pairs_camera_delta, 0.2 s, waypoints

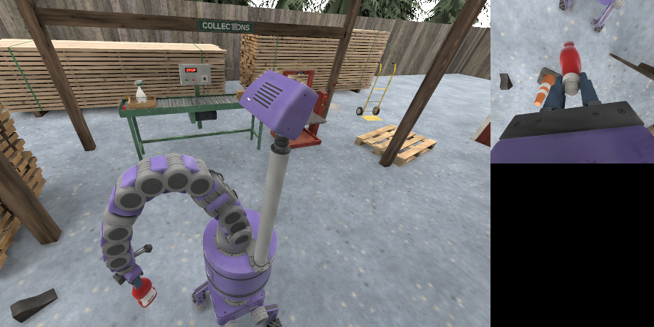R -438 472 812, -4 81 58, 87 32 -38, 30. Base. Camera 1291, 6 -81 -58

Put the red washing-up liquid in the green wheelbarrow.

position x=+0 y=-1 z=-1 rotation rx=+0.2 ry=+0.0 rz=+0.0 grip=-5 | base forward=+12 left=+0 turn_left=+0.8
